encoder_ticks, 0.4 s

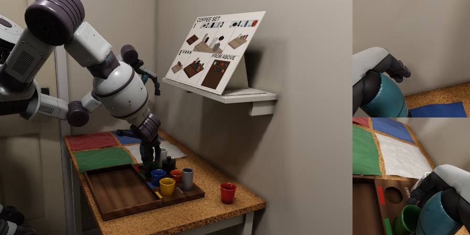R joints 33 128 -44 121 25 20 66, 501 -532 64, 7 5 -100, 84 54 9, 61, tips 21 16 153, 30 97 155, 6 97 155. L joints 96 -10 -27 87 3 -114 30, 839 -112 263, 0 0 -100, -100 0 0, 119, tips 21 13 152, 30 -130 154, 6 -130 154. Torso joints 337. Base. Camera -231 -1388 570, 69 68 -26, 71 -71 4
2424,3506,1543,3419,2331,2274,2795,61,21,16,153,30,97,155,6,97,155,3136,1936,1744,3037,2086,755,2385,119,21,13,152,30,-130,154,6,-130,154,337,0,0,2048

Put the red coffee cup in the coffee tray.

2426,3515,1543,3421,2333,2279,2799,62,21,17,153,30,100,155,6,99,155,3136,1936,1744,3037,2086,754,2384,119,21,13,152,30,-130,154,6,-130,154,337,0,0,2048
